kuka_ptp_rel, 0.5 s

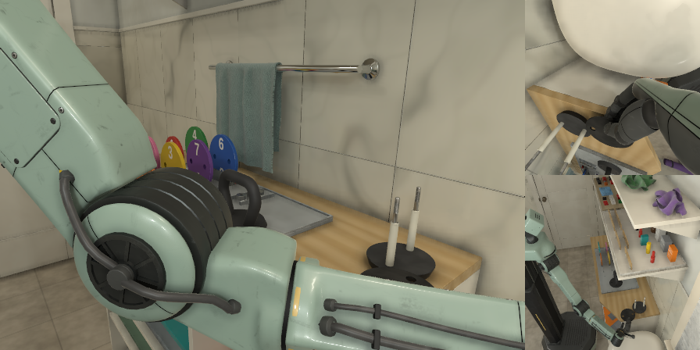R joints 39 33 54 50 -105 74, 623 -162 30, 30 95 -1, 0 -1 -100, 0, tips 20 47 148, 31 64 149, 10 63 149, -13 49 75. Torso joints 579. Base. Camera 224 -427 345, 45 84 -29, 88 -47 1

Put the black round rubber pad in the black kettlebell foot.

PTP_REL {A1 -1.06, A2 7.09, A3 0.60, A4 5.01, A5 -1.42, A6 9.24}
GRIP(0.1)
SET_thumb({thumb_x 1.8, thumb_y 8.7, thumb_z -5.5})
SET_index({index_x -1.6, index_y -4.6, index_z -2.7})
SET_middle({middle_x -0.6, middle_y -3.4, middle_z -2.6})
SET_ring({ring_x 0.0, ring_y 1.6, ring_z -4.6})
